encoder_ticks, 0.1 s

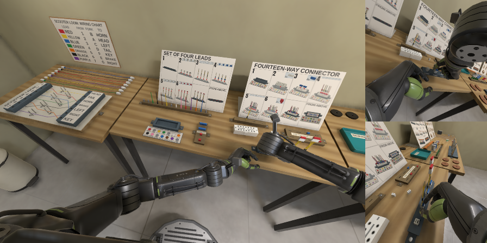R joints 47 53 -74 103 20 -100 159, 482 -377 849, 48 -8 -87, -15 -99 1, 7, tips 15 30 124, 16 60 124, 7 44 74, -10 40 67, -22 39 59. L joints 30 -1 -74 78 -19 -23 126, 401 -268 857, -4 -93 -38, -100 5 0, 7, tips 15 -31 124, 15 -63 125, 7 -43 74, -10 -41 65, -21 -39 60. Torso joints 460. Base. Head 6 49. Camera 97 7 1427, 66 7 -75, 10 -99 0
2586,2650,1209,3224,2275,915,3861,7,15,30,124,16,60,124,7,44,74,-10,40,67,-22,39,59,2385,2040,1204,2938,1837,1787,3484,7,15,-31,124,15,-63,125,7,-43,74,-10,-41,65,-21,-39,60,460,0,0,2048,2116,2602

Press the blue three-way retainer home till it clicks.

2581,2650,1208,3214,2279,930,3858,10,15,30,124,14,67,126,6,44,74,-10,40,67,-21,39,59,2386,2039,1203,2936,1838,1786,3484,7,15,-31,124,15,-63,125,6,-43,74,-10,-41,65,-21,-39,60,460,0,0,2048,2116,2602
